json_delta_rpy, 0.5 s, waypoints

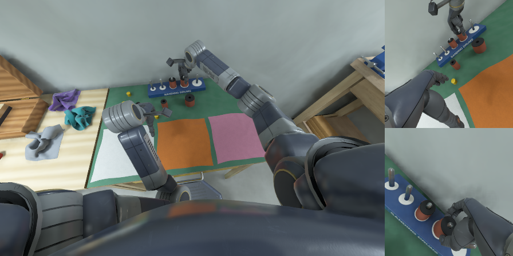R 706 -48 890, -1 3 -100, 98 22 0, 39, tips 14 17 124, 23 70 126, 6 71 125, -10 43 56, -22 42 51. L 411 117 925, 0 0 -100, -100 0 0, 96, tips 15 12 123, 21 -106 124, 4 -106 125, -13 -107 122, -28 -104 102. Base. Head -8 61. Camera 99 -10 1394, 48 -7 -87, -14 -99 0

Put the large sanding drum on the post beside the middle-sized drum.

{"right": {"position": {"x": 0.0, "y": 0.2, "z": 0.5}, "rotation": {"roll": -0.1, "pitch": 0.0, "yaw": 0.0}, "grip": 0.45, "thumb": {"thumb_x": -0.1, "thumb_y": -3.2, "thumb_z": 0.1}, "index": {"index_x": 0.0, "index_y": 3.2, "index_z": 0.0}, "middle": {"middle_x": 0.0, "middle_y": 3.2, "middle_z": 0.4}, "ring": {"ring_x": -0.1, "ring_y": 0.2, "ring_z": -0.4}, "little": {"little_x": 0.4, "little_y": 0.1, "little_z": 0.2}}, "left": {"position": {"x": -0.2, "y": -0.5, "z": 0.1}}, "base": {"forward": -0.2, "left": 0.1, "turn_left": 0.0}}
